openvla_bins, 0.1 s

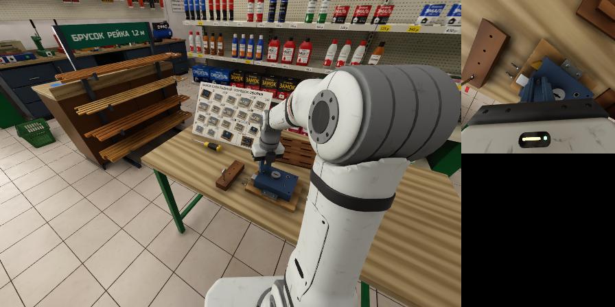R 137 65 689, 0 77 64, 98 -12 14, 15. Base. Camera 563, 0 -77 -64

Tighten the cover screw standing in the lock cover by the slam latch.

128 128 128 128 99 104 34 128 128 128
